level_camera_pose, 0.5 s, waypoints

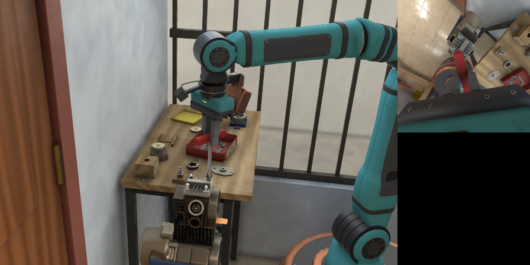R 42 485 1005, 0 100 0, -64 0 77, 18. Base. Camera 712, 1 42 91, 100 -3 0
R511621501500600500436500577018 B500500500

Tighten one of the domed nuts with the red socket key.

R510621501500600500405500470000
